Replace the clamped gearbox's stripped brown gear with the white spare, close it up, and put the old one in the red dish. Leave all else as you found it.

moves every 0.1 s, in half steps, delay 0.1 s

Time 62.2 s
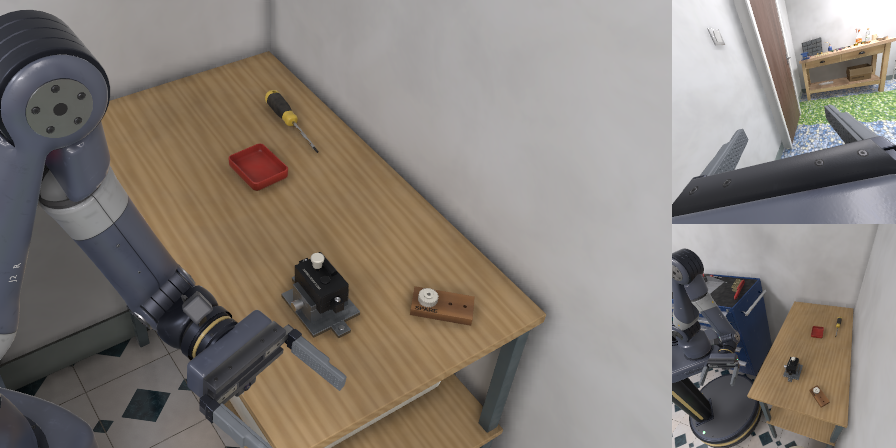C545 R502689362576509435435496424110e443601390

hold
B501500496
B505500487
B509499475
B514499462
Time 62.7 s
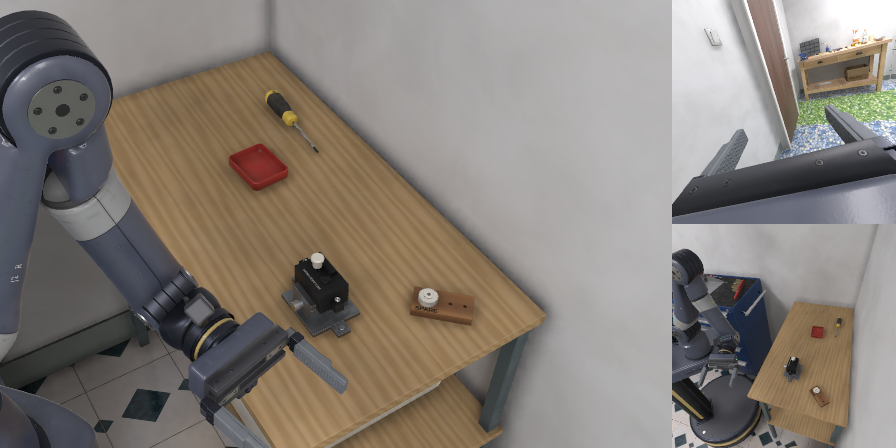C545 R503688360574509433433496426110e444601390

B518499451
B521498442
B524497433
B526497427
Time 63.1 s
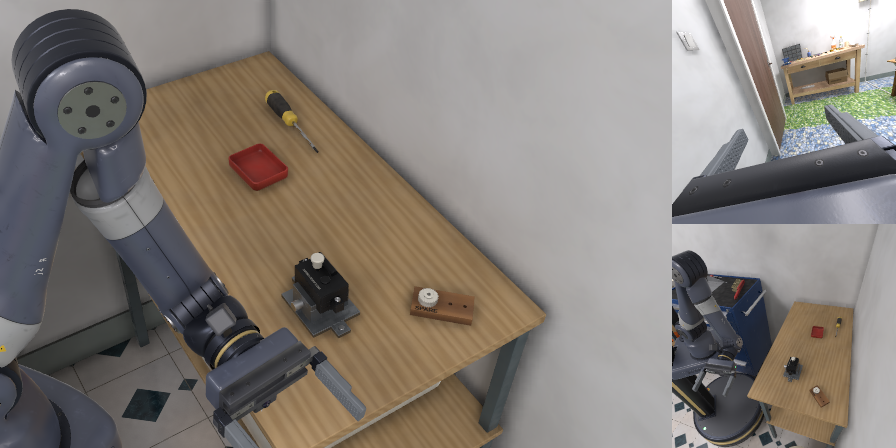C545 R506688352563509423423496437110e451601391

B527497425
B527497424
B527497424
R500500500 B525497428
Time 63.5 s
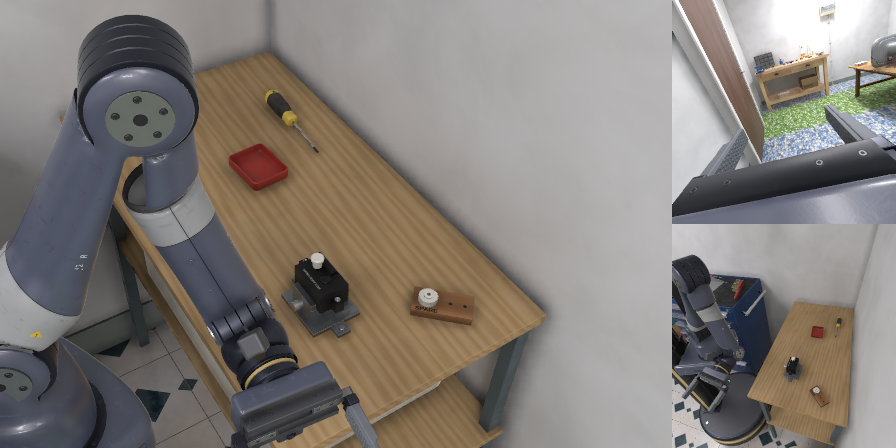C545 R509689337541509409409496458110e467601388

B523497433
B521498441
B518499451
B514499462
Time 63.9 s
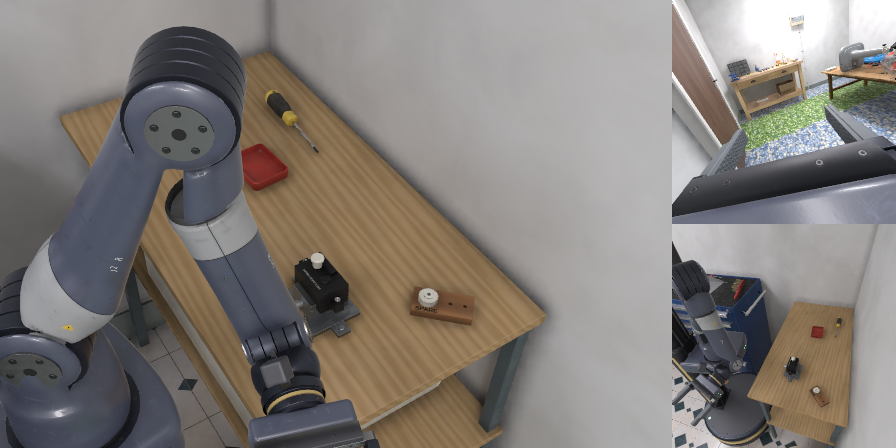C545 R508689328526509404404496474110e475601385

B509499473
B504499486
hold
hold
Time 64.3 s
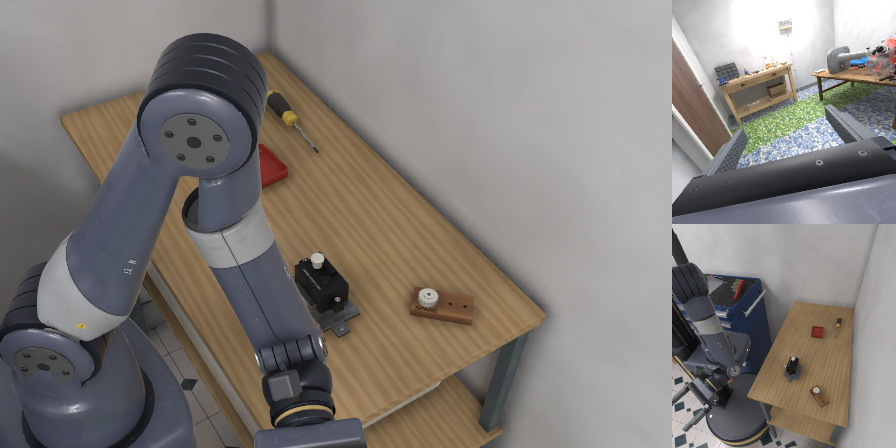C545 R508689323519509402402496481110e479601383

hold
hold
R500506500
R500518500e503518500
R500534500e500536500
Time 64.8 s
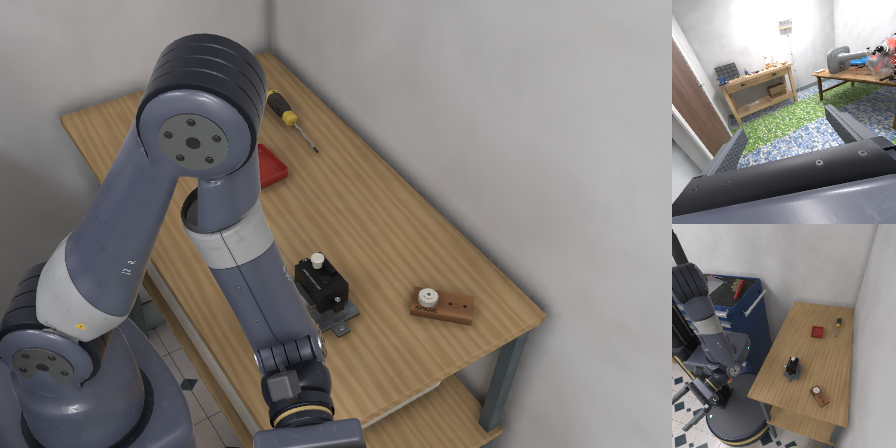C545 R507689324519509402402496481110e479601383

R500548500e503546500
R500550500e508548500
R499544499e504544498
R497534500e494536500
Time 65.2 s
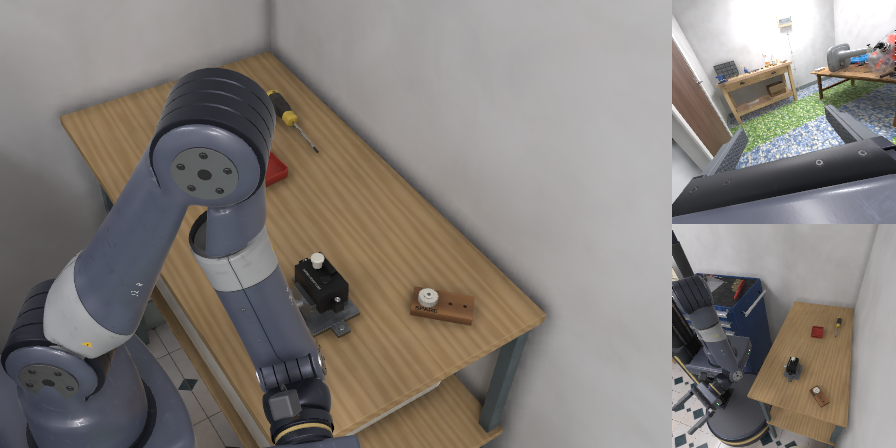C545 R508700324519509402402496481110e481613383

R499520501e483524501
R500508500
hold
hold
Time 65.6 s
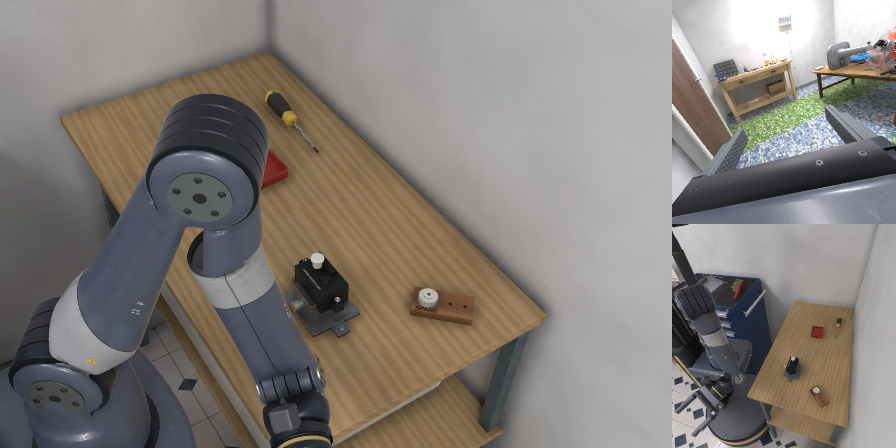C545 R508704324519509402402496481110e479616383

hold
hold
R495500520501496501500
R492498544502492504500
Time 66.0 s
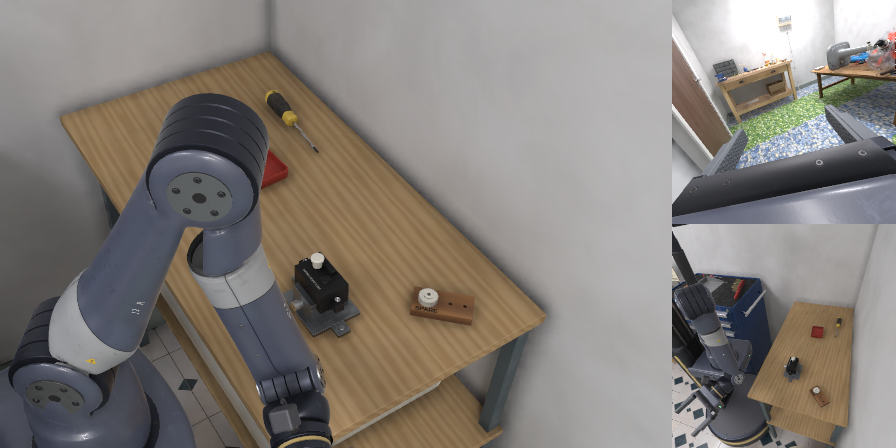C545 R508703323519509402402496481110e479616383

R488496576503484506500
R485496597505476510500
R483494608509468514500
R482494613511462515500
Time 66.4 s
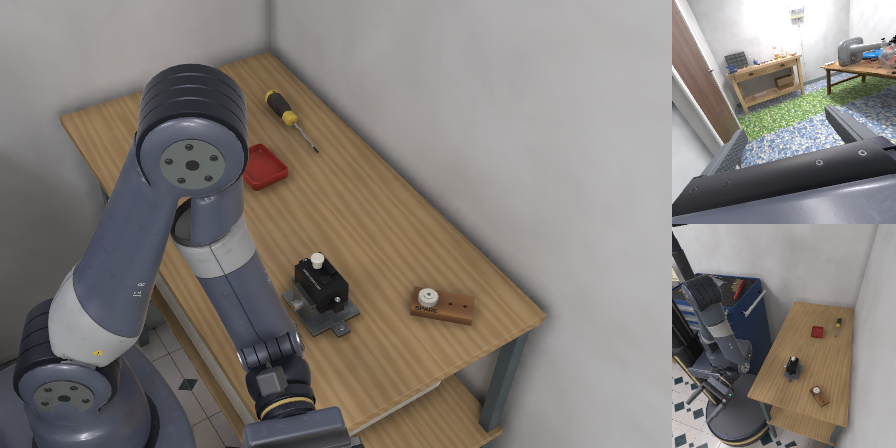C545 R506703338530512405405492469110e473613392

R483496614511454518500
R484496615512450522500
R483496617514446523500
R482496621515442525500
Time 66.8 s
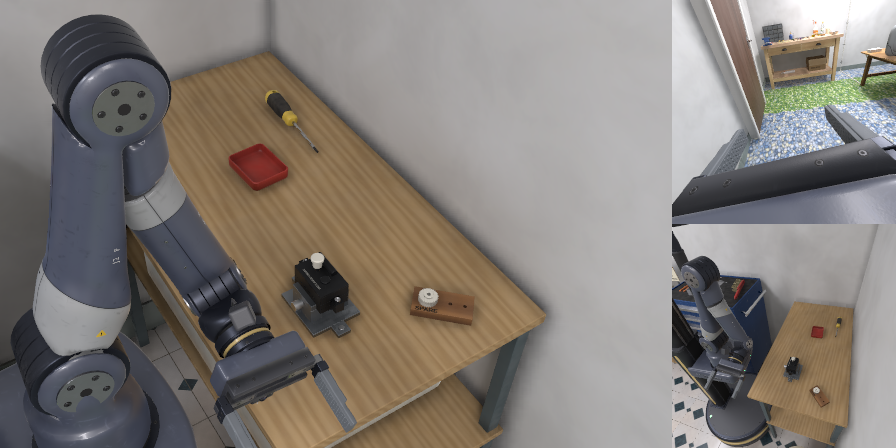C545 R502702363556525421422484440110e451605398

R483498623517438526500
R483498623517436526500
R482496624517438526500
R482494630517438526500
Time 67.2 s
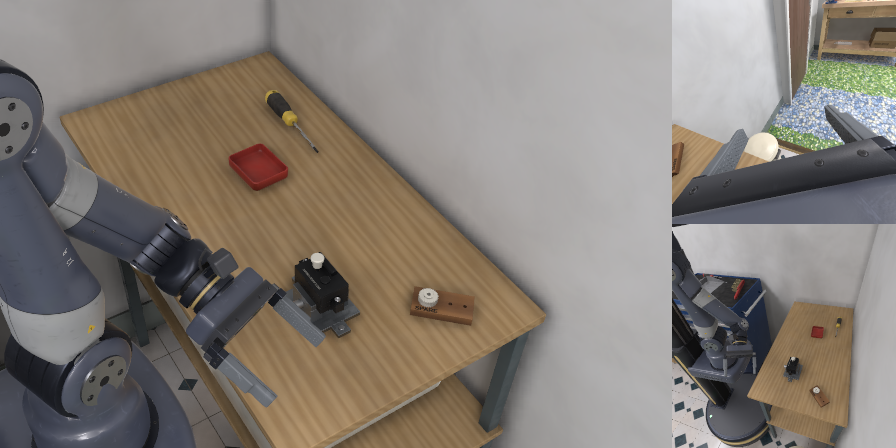C545 R498701390577544455459482411110e428603380

R484494628515440525500
R482496627514442523500
R481494628514448521500
R482494627512454519500
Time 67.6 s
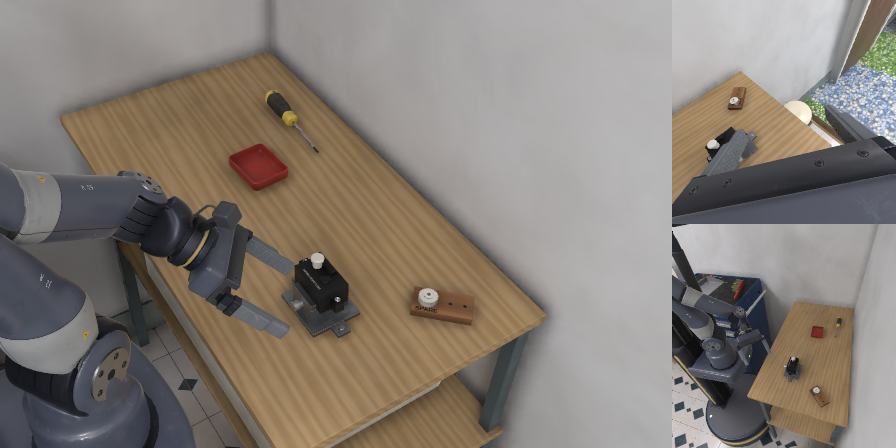C545 R494700417579562496504488401110e422606364

R483494623511460518500
R484494613509468514500
R486494587506478508500
R492496557504488504500
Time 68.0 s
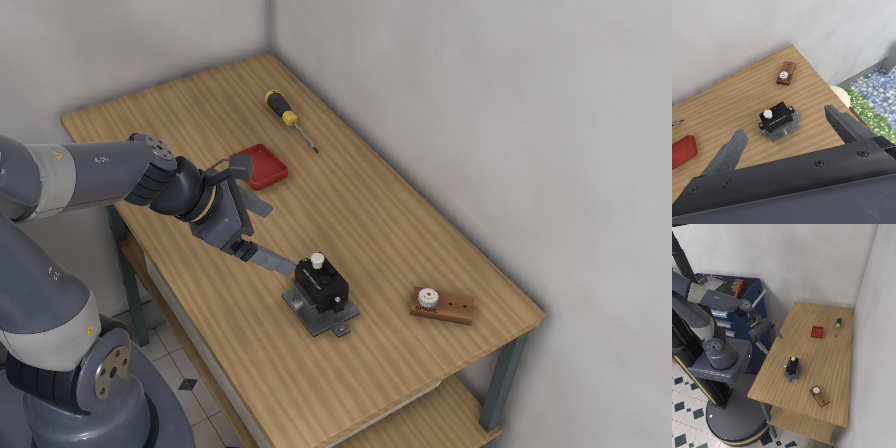C545 R491699443568570522533498406110e425604370

R497498530
R500500508501498501500
hold
hold
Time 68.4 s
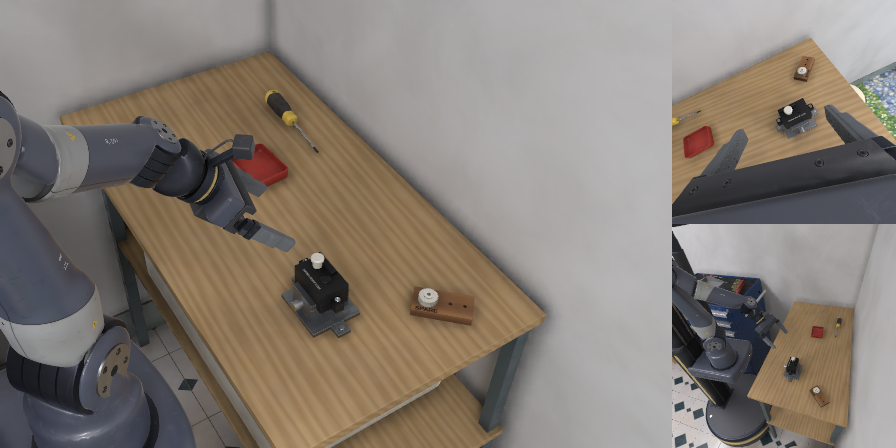C545 R489698450565571527538500407110e427604374

hold
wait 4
R514516505499500501460
R532536513497502503460
R549560520497506506460
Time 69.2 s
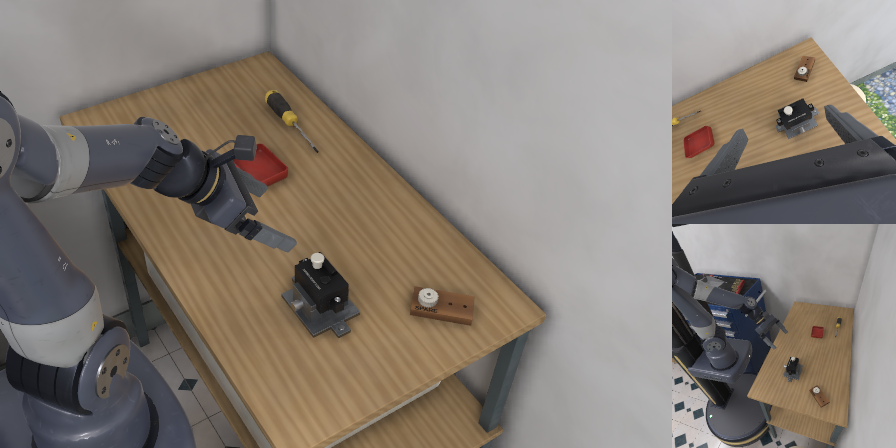C545 R490700451565571527538500408107e428603376

R556572524498508509460
R548568519498508509460
R530550511499504504464
R513524504
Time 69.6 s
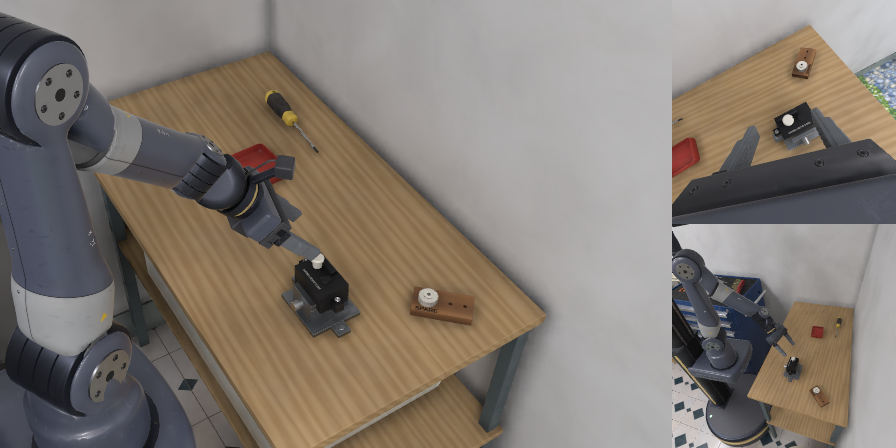C545 R501713455562575522533500406071e438603396

hold
hold
hold
R504516501
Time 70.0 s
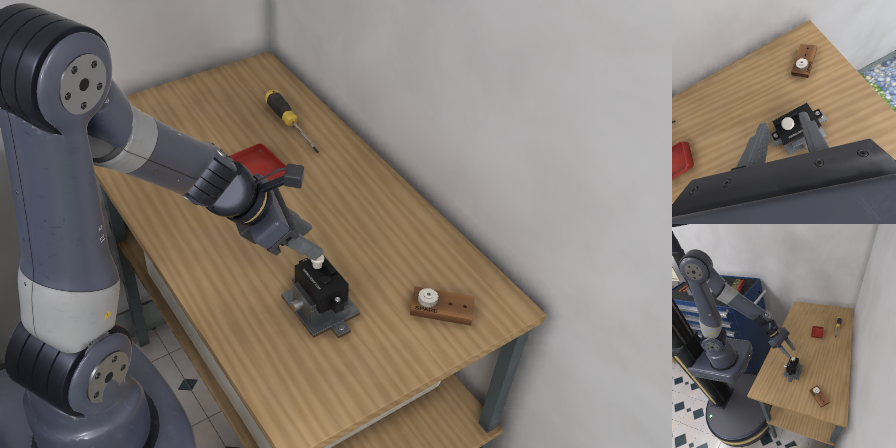C545 R503717456562576522533500406044e440604400

R509532502
R513542504
R516542503
R513532504
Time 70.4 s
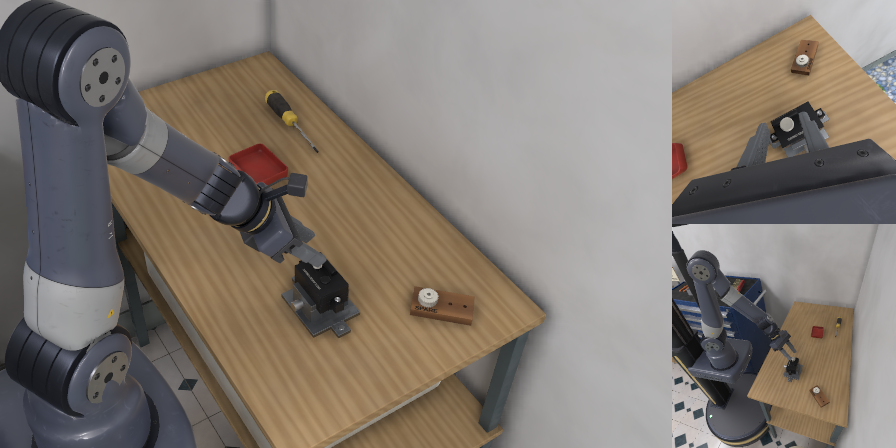C545 R504723456562576522533500406044e445606407

R509522502
R504510501
hold
hold
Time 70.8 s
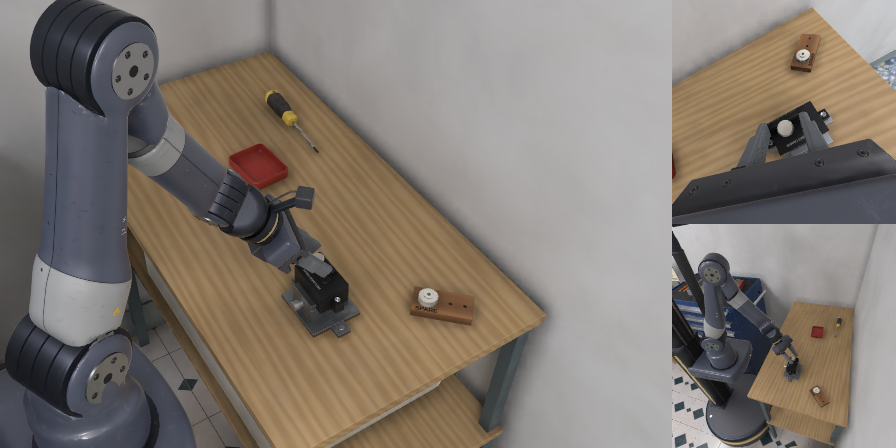C545 R506728457562576522533500406044e449608413

R500500497500500500460
R500500497500500500460
R501500499500500500461
hold
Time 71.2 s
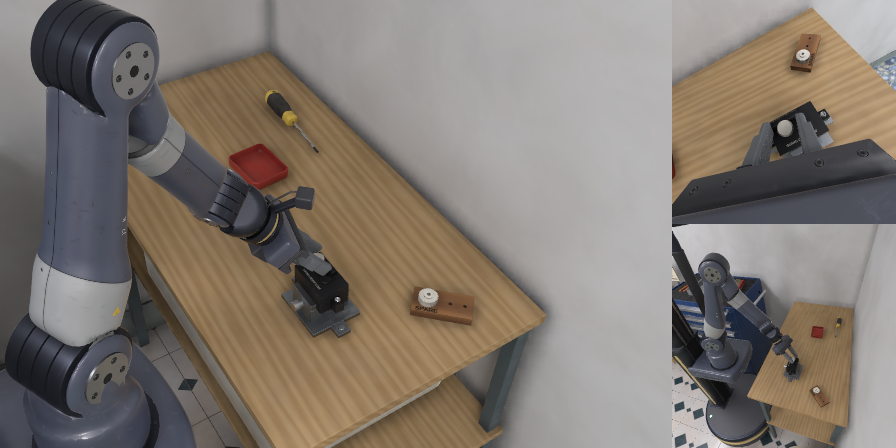C545 R506728457562576522533500406030e449608413

hold
hold
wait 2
R499492499
R499486499
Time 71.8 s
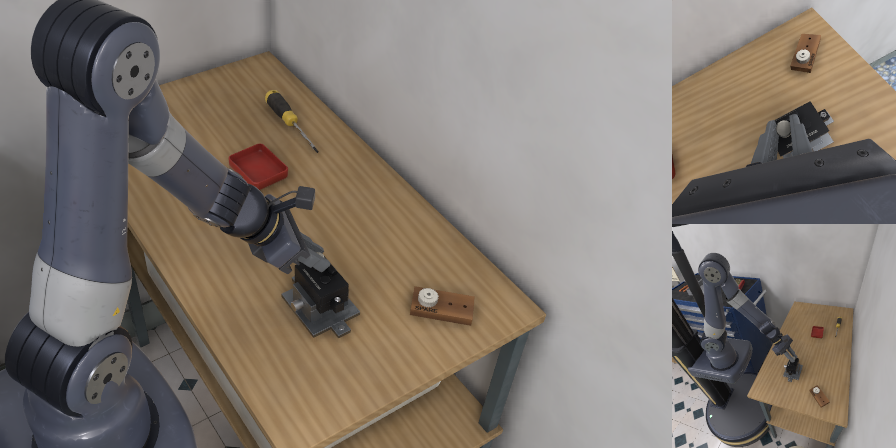C545 R506728457562576522533500406019e449608413

R501484499
R501484499
R501480499
R499472499
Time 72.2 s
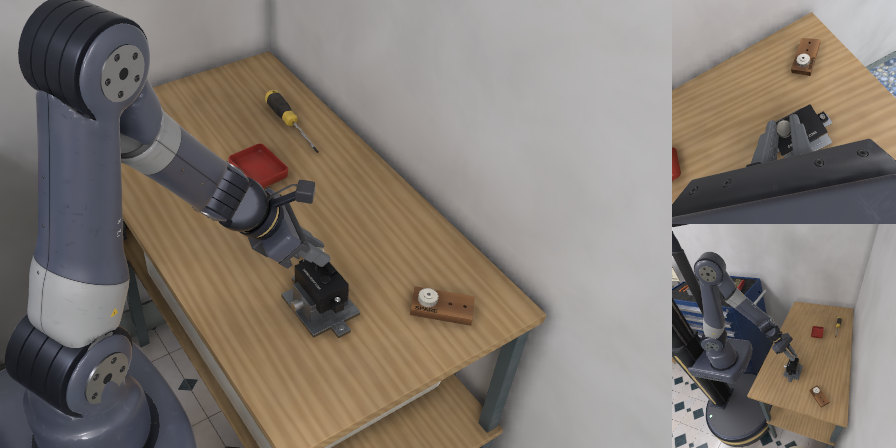C545 R506724457562576522533500406019e446607409

R496464502
R492464512500498500500
R476486538500492500500
R462512563500488500500
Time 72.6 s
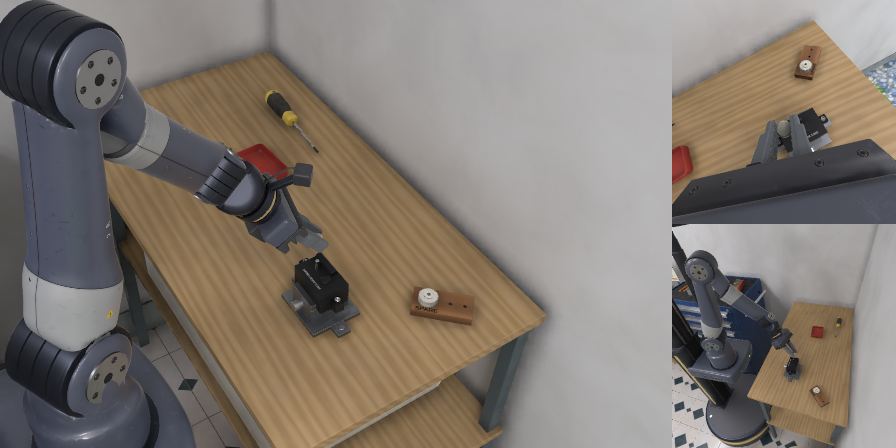C545 R505718459562576523534500406019e443605404

R454540574500486500500
R454562577500486500500
R458576570500486500500
R463582558503488500500
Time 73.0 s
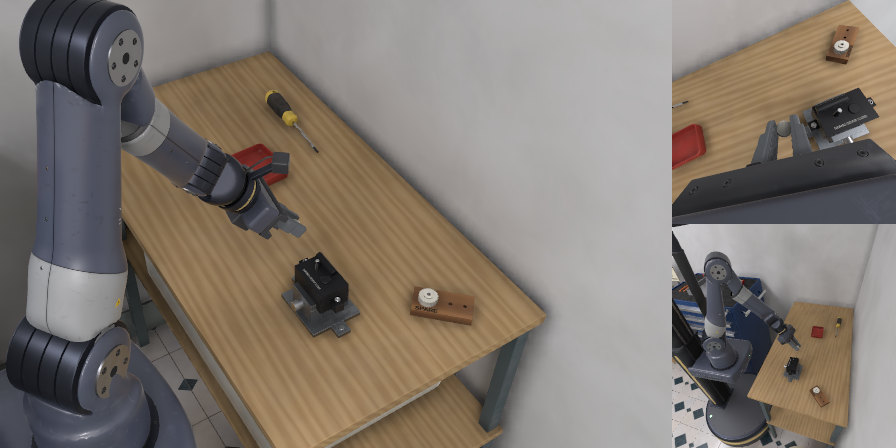C545 R495730477559576528544499410019e445611423

R472580542503490500500
R483570525501492501500
R492556512
R499540501
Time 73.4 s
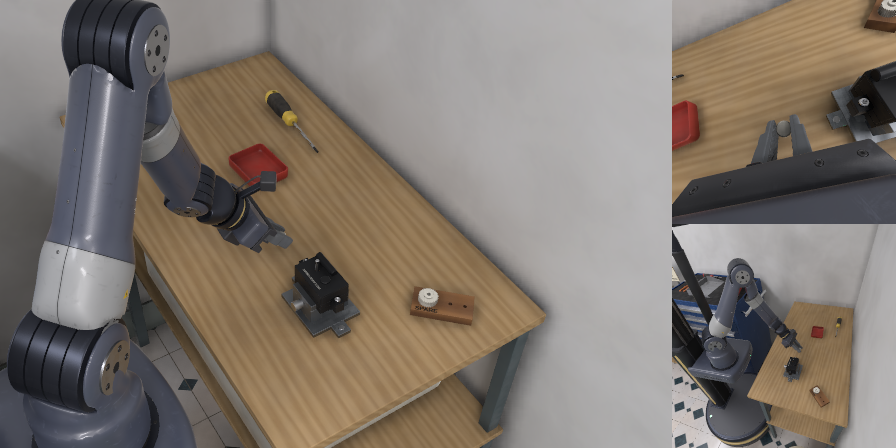C545 R490745484557576532549500413019e447620437

R500526497
R501516496
hold
R500502497
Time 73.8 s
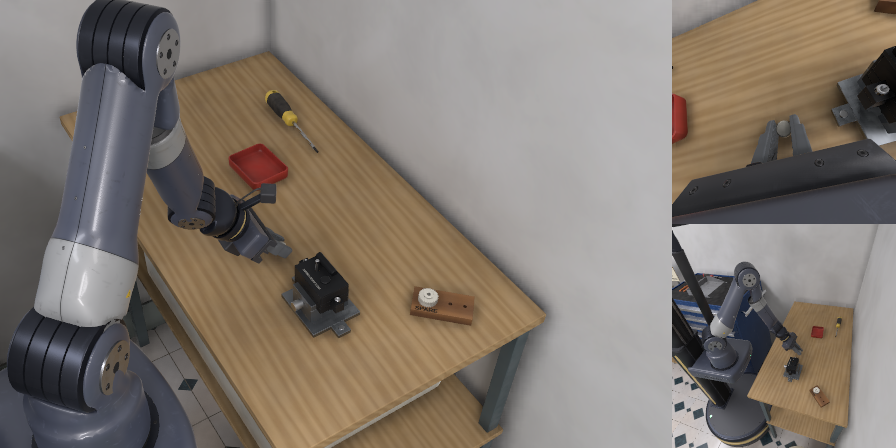C545 R490750484557575533549500413019e449624442

hold
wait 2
R500500500500500500519
hold
hold
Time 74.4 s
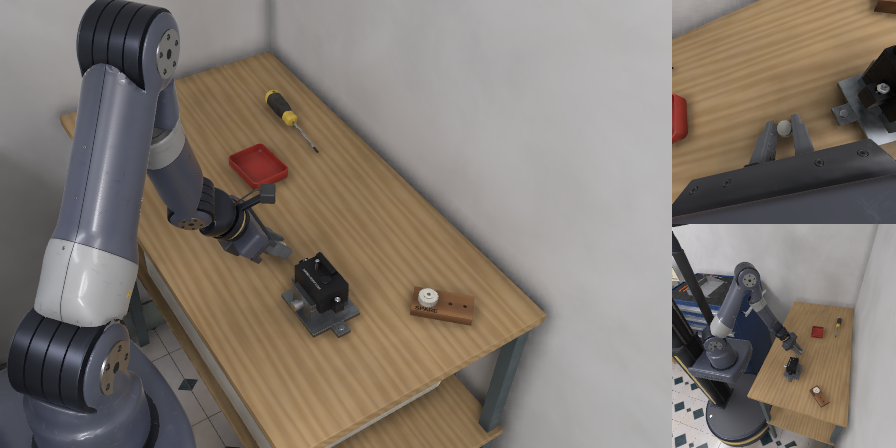C545 R490750484557575533549500413027e449624443

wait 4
R500498497
hold
R500498497
hold
hold
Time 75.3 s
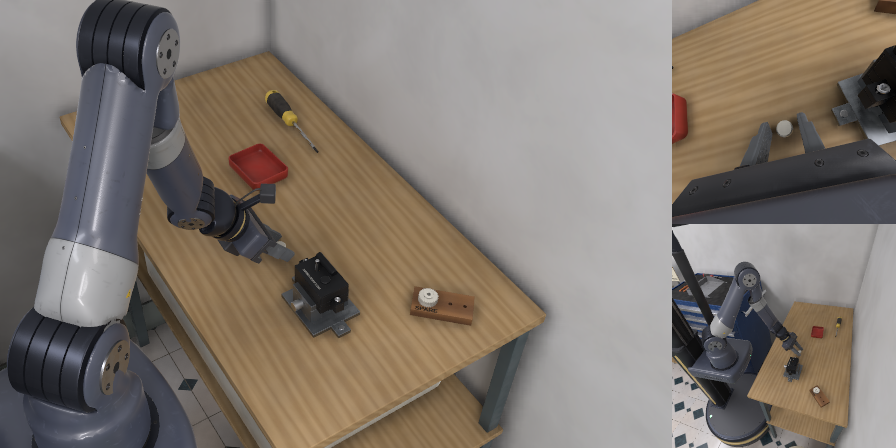C545 R490750484557575533549500413038e449624442

R494480495
R488464492500502500500
R485462492506514503500
R490470499513528504500
R495474512524546506500
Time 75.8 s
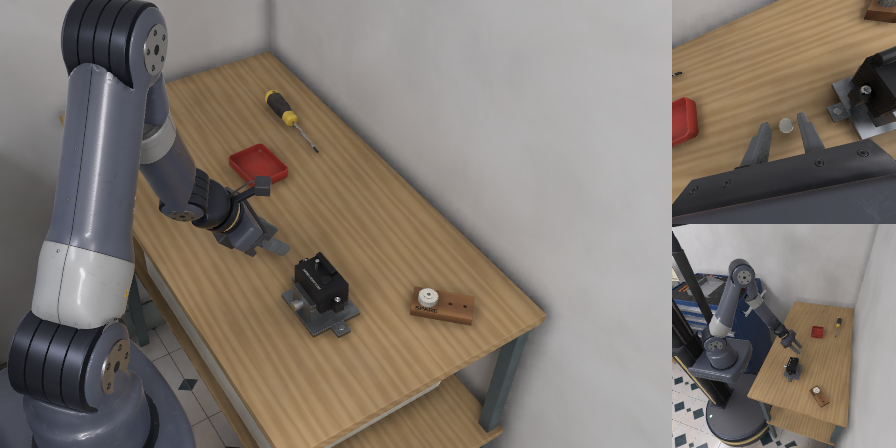C545 R488744483558575531545502411038e446620438

R497476524531562507512
R496482531534568510500
R496484537536572511500
R499486540534572510500
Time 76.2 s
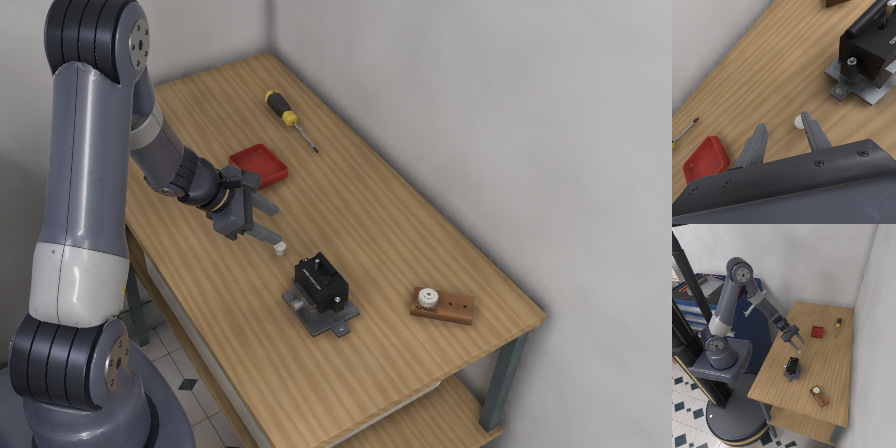C545 R487739489566573519498527404050e441621440

R499488543534572510500
R499490545533570511500
R500488548535570512500
R500490548535570512500
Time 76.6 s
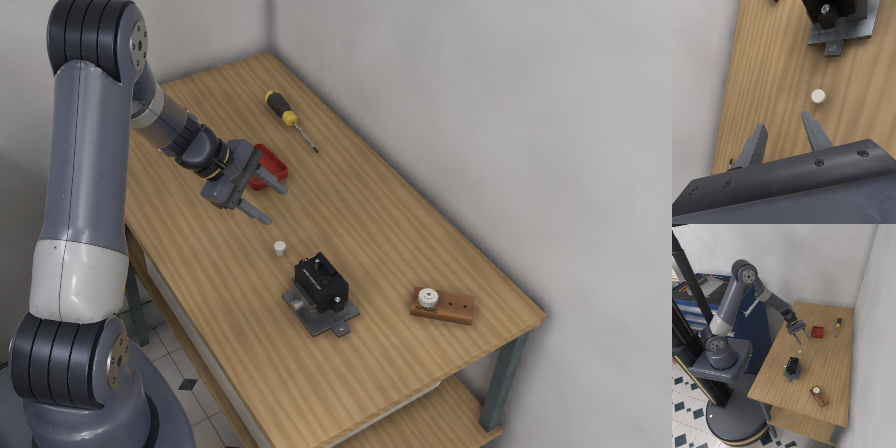C545 R487736498567574504454545424050e440625445

R500492548535570512500
R500492551533570514500
R501492552533568514500
R500492554532570515500
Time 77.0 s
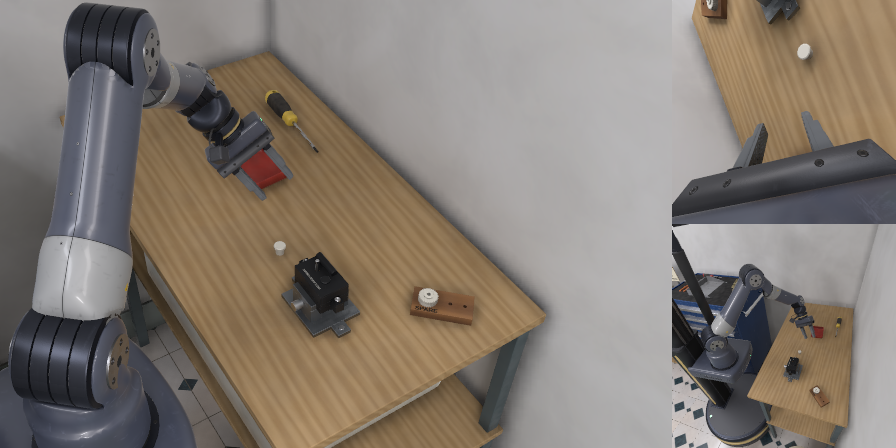C545 R487735509558581490420553472050e442631452

R500492554531570517500
R501494555532570518500
R500494557532570518500
R500494557531568520500
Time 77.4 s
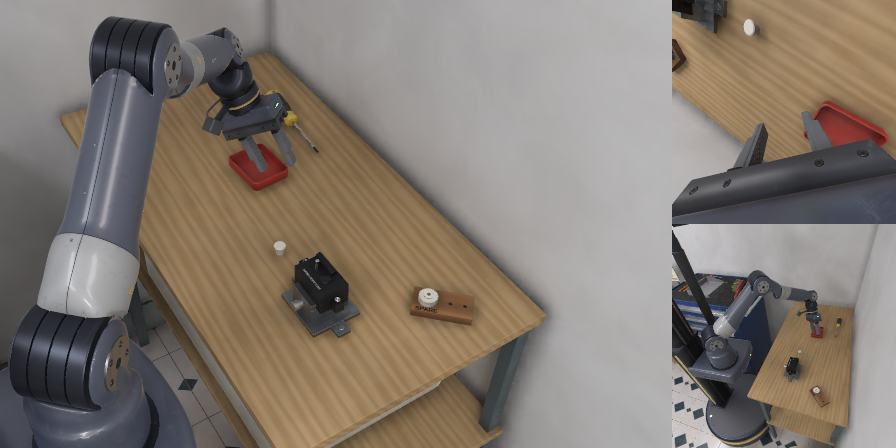C545 R487733521540590485415543530050e447640458

R501494558531566523500
R501496558532568524500
R500496559531568525500
R500496559530566527500
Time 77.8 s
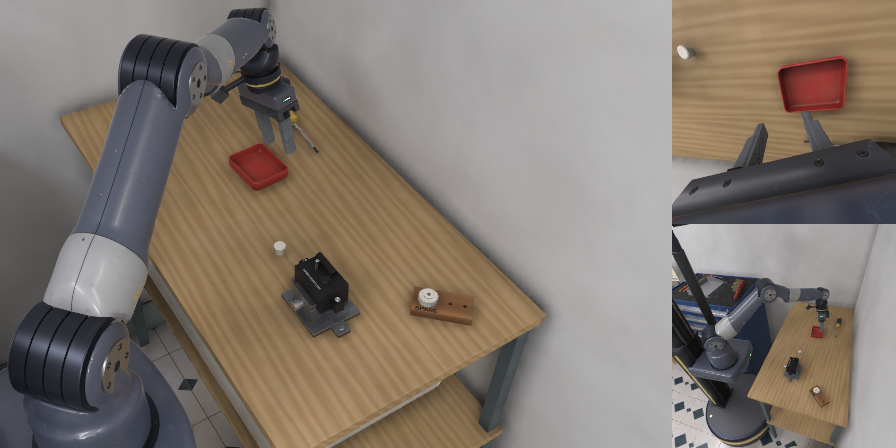C545 R488733534518598492438517577050e453648462

R500496559528566528500
R500498559528566531500
R500498559529566534500
R500498559529566537500
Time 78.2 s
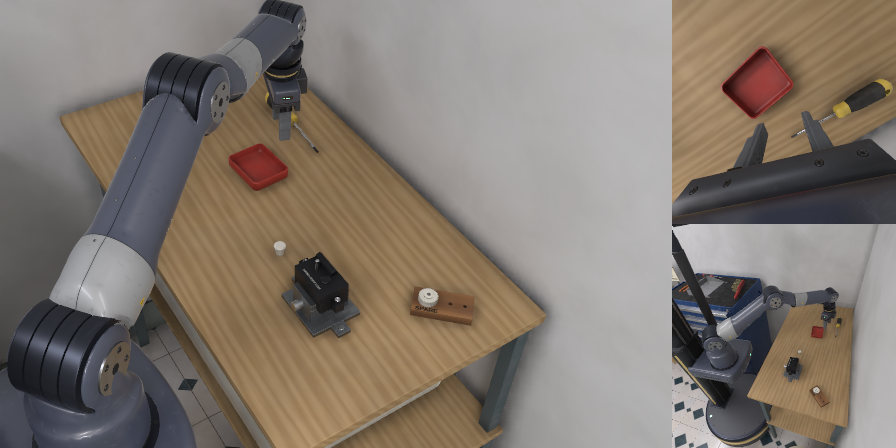C545 R488732549494599513489487599050e462658465

R502498561527564538500
R502500561528562541500
R500502559528562544500
R500504557526560545500
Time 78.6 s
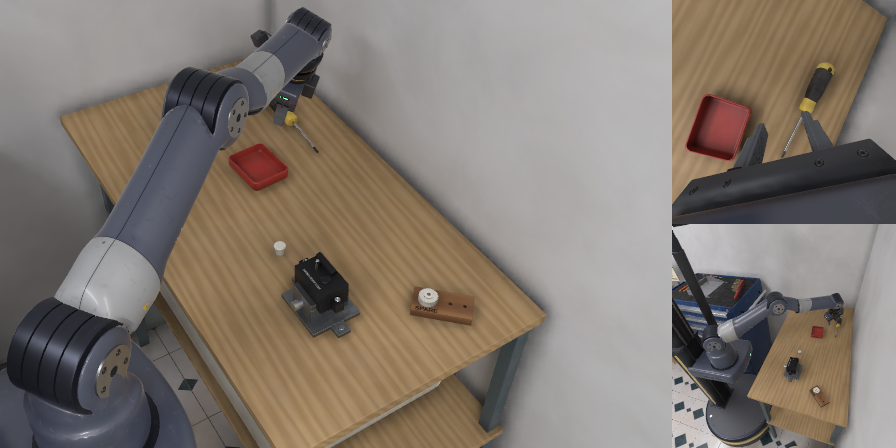C545 R488733561480591536536473589050e466662465

R500506557526558548500
R500510554524556551500
R498512547524552551500
R499514534519540542500
